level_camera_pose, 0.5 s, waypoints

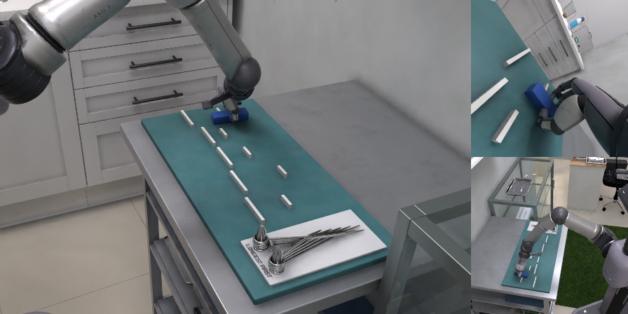R 9 637 1136, 13 98 16, -33 -11 94, 11, tips 14 22 92, 15 54 92, 6 36 54, -8 35 48. Base. Camera 664, 2 55 83, 100 -3 0
R502659534513598516467489594011t500500500i500500500m500500500r500500500 B500500500

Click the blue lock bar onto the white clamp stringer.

R505646520514598516471489595000t503523487i505478486m500501499
